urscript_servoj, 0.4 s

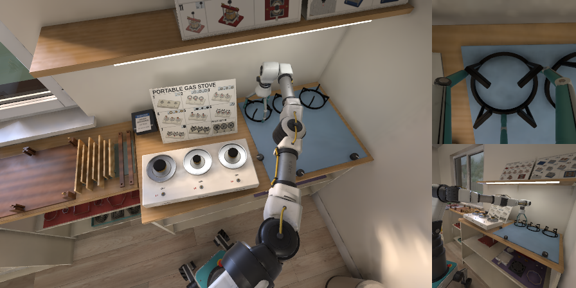R joints 90 60 -76 20 -98 89 -75, 568 -732 820, 0 0 -100, -82 -57 0, 154, tips 0 -82 201, 72 41 201, -74 42 200. Torso joints 258. Base. Head -39 60. Camera 133 -53 1765, 38 -31 -87, -63 -77 0
servoj([1.5689, 1.0518, -1.3349, 0.3493, -1.7183, 1.5501, -1.3129])
rq_move(31)
set_thumb([0.000, -0.082, 0.201])
set_index([0.072, 0.041, 0.201])
set_middle([-0.074, 0.042, 0.200])
set_torso([0.258])
set_base([0.000, 0.000, 0.0000])
set_head([-0.6880, 1.0506])

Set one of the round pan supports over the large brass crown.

servoj([1.6071, 1.1451, -1.3410, 0.5424, -1.7247, 1.6150, -1.2160])
rq_move(52)
set_thumb([0.000, -0.064, 0.204])
set_index([0.045, 0.026, 0.204])
set_middle([-0.044, 0.026, 0.204])
set_base([0.000, 0.000, 0.0001])
